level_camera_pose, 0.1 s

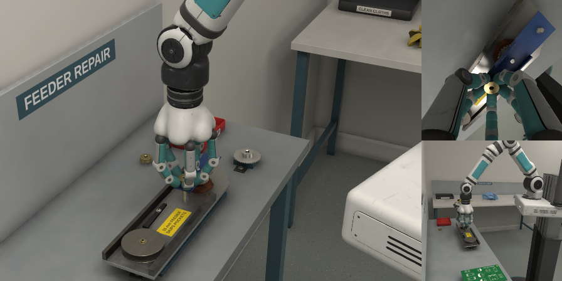R -34 638 977, 0 100 0, 74 0 -67, 20, tips 0 -18 146, 17 -5 147, 10 15 146, -11 14 146, -17 -5 146. Base. Camera 725, 1 50 87, 100 -2 0
R491659494500600500574500433020t500500500i500500500m500500500r500500500l500500500 B500500500

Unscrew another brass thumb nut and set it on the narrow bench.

R491659494500600500573500432018t500499500i501500500m501500500r500501500l499500500
